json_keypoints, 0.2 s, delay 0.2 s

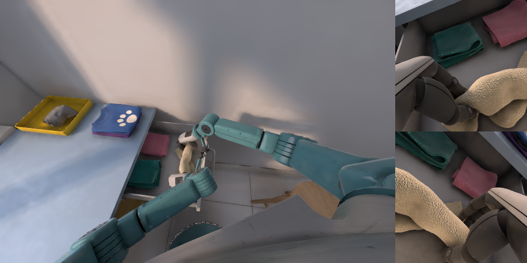R 521 -101 613, -7 -4 -100, 57 82 -7, 43, tips 15 17 124, 21 75 126, 4 75 125. L 389 -32 617, 28 -23 -93, -25 -96 16, 6, tips 16 -30 126, 23 -50 126, 5 -51 127. Base. Head -20 54. Camera 181 -25 1247, 55 -20 -81, -34 -94 0
{"right": {"points": [528.5, -96.0, 733.1, 502.7, -126.7, 615.7, 538.6, -75.0, 611.2], "thumb": [15.1, 16.9, 124.4], "index": [20.9, 75.2, 125.7], "middle": [4.2, 74.6, 125.2]}, "left": {"points": [355.1, -4.7, 729.2, 385.8, -44.1, 619.4, 392.2, -19.6, 615.4], "thumb": [15.5, -29.9, 125.7], "index": [22.7, -50.0, 125.6], "middle": [4.5, -51.0, 126.5]}, "base": [0.0, 0.0, 0.000], "head": [-0.351, 0.951]}

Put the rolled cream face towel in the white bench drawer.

{"right": {"points": [528.7, -96.0, 733.1, 507.0, -120.8, 615.1, 534.7, -80.9, 611.7], "thumb": [15.2, 23.1, 124.4], "index": [20.9, 65.2, 125.7], "middle": [4.3, 66.4, 125.2]}, "left": {"points": [355.1, -4.8, 729.1, 386.5, -41.4, 618.8, 391.5, -22.3, 615.7], "thumb": [16.1, -48.0, 120.7], "index": [20.4, -39.7, 121.8], "middle": [4.8, -44.5, 123.4]}}
